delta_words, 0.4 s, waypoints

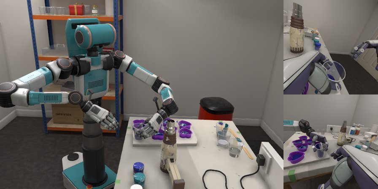R -156 594 1144, 38 84 37, 79 -9 -61, 91, tips 15 -6 122, 21 99 120, 4 101 123, -12 101 119, -28 98 100. L 0 634 1143, -82 57 4, 5 1 100, 56, tips 16 -9 123, 21 -82 123, 4 -78 124, -12 -75 120, -28 -73 108. Camera 1505, 1 35 94, 100 -2 0

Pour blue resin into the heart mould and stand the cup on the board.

R right 1 down 1 near 1 tipaway 0 open 1t500500500m500500500r500500500l500500500 L right 2 tipaway 0 close 15t498490498i500505500m500509498r500501500
